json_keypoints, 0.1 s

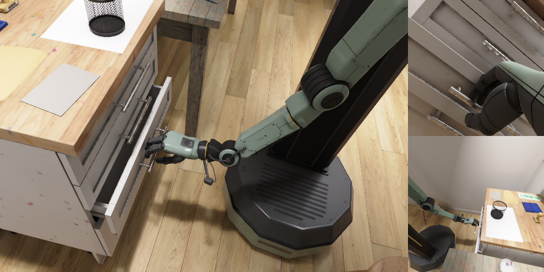R 291 -525 488, 9 -67 -74, 9 -73 67, 27, tips 20 33 148, 31 79 150, 8 79 150, -13 48 80. Camera 818 -251 1354, -61 -13 -78, -33 94 10
{"arm": {"points": [280.3, -445.2, 576.6, 288.6, -508.1, 472.1, 293.0, -542.6, 503.8], "thumb": [19.6, 33.3, 148.3], "index": [30.9, 79.5, 150.0], "middle": [8.0, 79.3, 149.8], "ring": [-12.9, 48.2, 79.6]}}

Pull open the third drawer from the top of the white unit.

{"arm": {"points": [280.5, -445.2, 576.5, 289.0, -510.5, 474.2, 292.8, -540.1, 501.3], "thumb": [19.6, 36.8, 148.3], "index": [30.9, 74.9, 150.0], "middle": [8.0, 74.8, 149.8], "ring": [-12.9, 48.2, 79.7]}}
